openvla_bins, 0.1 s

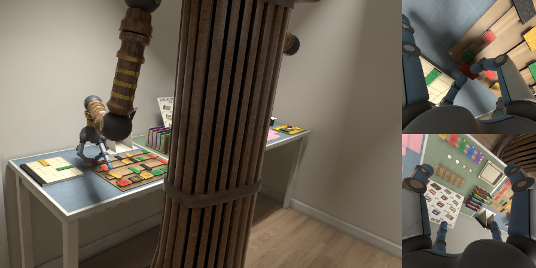R 50 -321 1811, -11 95 29, -82 8 -56, 195, tips 0 -110 179, 109 0 179, 0 109 179, -109 0 179. L -527 129 1509, -10 95 30, 64 -17 75, 18, tips 0 18 163, 142 0 161, 0 -19 164, -142 0 161. Base. Camera 1470, 11 -95 -29

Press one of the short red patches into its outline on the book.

128 128 128 128 128 128 255 128 128 128 128 128 128 128 128 128 128 128 128 110 128 122 128 130 129 18 128 128 128 128 128 128 128 128 128 128 128 128 128 128 128
